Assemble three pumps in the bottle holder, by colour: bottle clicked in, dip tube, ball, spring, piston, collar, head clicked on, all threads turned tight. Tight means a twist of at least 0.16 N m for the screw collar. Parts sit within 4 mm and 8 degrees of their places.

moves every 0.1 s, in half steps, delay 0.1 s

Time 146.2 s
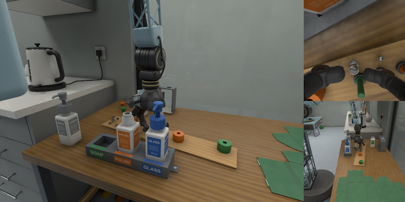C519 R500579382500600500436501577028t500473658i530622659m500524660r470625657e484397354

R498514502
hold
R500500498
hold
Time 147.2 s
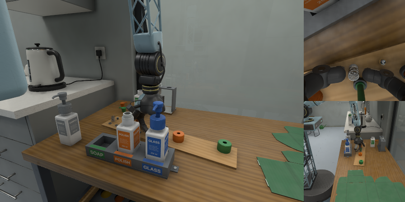C519 R500582382500600500436500577024t500475658i530622660m500522660r470625657e485401356

Rm500495500
Rt500503500m500495500
Rt500503500m500495500
R500494500t500500499m500498499
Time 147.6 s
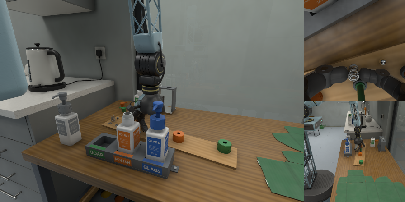C519 R500583382500600500436500577015t500478658i530621661m500517660r470625657e485401356

R500474498500500502500t500502498i500501499m500495497r500495504
R497446494t500505497i500497502m500491494r500493506e489454475
R492418487497500506500t500506497i500494505m500490494r500492506
R487400480495500509500t500507497i500494505m500490495r500492506
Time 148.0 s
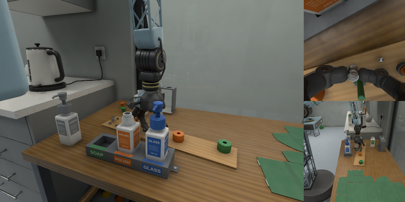C519 R500577382500600500436500577013t500479657i530618663m500515659r470621660e485396353

R487392476493500511500i500495503r500492506
R484390472491502511500i500496503m500490496r500492505
R482392468492502513500i500496503r500492505
R476400459492500513500i500495503r500492505e485426431
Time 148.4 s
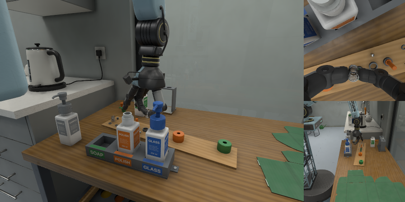C519 R496556377493600497436498577012t500480657i530610669m500515659r470611667e482379341

R466424440492500513500i500498501r500492505
R453454424492500513500r500492504
R451482422491500511500i500497501r500491504
R459498433493500509500
